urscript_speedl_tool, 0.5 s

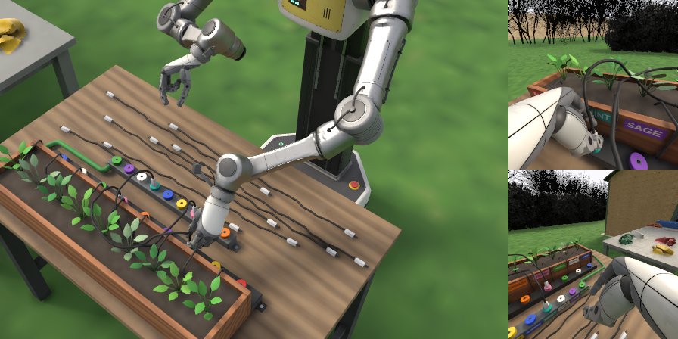R -218 1120 1195, -11 84 -54, -99 -5 13, 11, tips 15 31 134, 16 70 136, 7 46 80, -11 43 71. L -150 1250 796, -53 85 -2, -4 1 100, 9, tips 16 -33 134, 17 -68 135, 7 -47 72, -11 -44 65. Base. Camera 1340, 1 77 64, 100 -2 0

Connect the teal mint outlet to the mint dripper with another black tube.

speedl(in_tool([0.000, 0.000, 0.000, 0.00, 0.00, 0.00]), a=5) # right
rq_move(226) # right
set_thumb([0.000, 0.000, 0.000]) # right
set_index([0.000, 0.000, 0.000]) # right
set_middle([0.000, 0.000, 0.000]) # right
set_ring([0.000, 0.000, 0.000]) # right
speedl(in_tool([-0.008, 0.000, -0.005, 0.00, 0.00, 0.00]), a=5) # left
rq_move(247) # left
set_thumb([-0.001, -0.006, 0.000]) # left
set_index([0.001, 0.011, 0.002]) # left
set_middle([-0.002, 0.001, 0.012]) # left
set_ring([0.000, 0.000, 0.007]) # left
set_base([0.000, 0.000, 0.000])
